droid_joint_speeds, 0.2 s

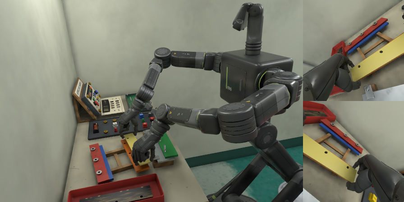R joints 99 32 -116 93 56 -48 72, 573 -120 57, 2 1 -100, 99 14 2, 30, tips 15 16 124, 15 78 125, 6 43 74, -10 41 66, -22 39 59. L joints 90 31 -104 99 47 -71 89, 542 108 57, 2 0 -100, -99 -14 -1, 30, tips 15 -16 124, 15 -78 125, 6 -44 75, -10 -40 66, -21 -39 60. Torso joints 318. Base. Camera 653 870 637, -19 -90 -38, -97 23 -7

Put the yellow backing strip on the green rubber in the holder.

[0.00, 0.00, 0.00, 0.00, 0.00, -0.01, 0.00, 0.73, 0.000, 0.017, -0.004, 0.000, -0.019, -0.004, 0.000, 0.000, 0.000, 0.000, 0.000, 0.000, 0.000, 0.000, 0.000, 0.00, 0.00, 0.00, 0.00, 0.00, 0.00, 0.00, 0.73, 0.000, -0.017, 0.001, 0.000, 0.020, 0.001, 0.000, 0.000, -0.006, 0.000, 0.000, 0.000, 0.000, 0.000, 0.000, 0.000, 0.000, 0.000, 0.00]
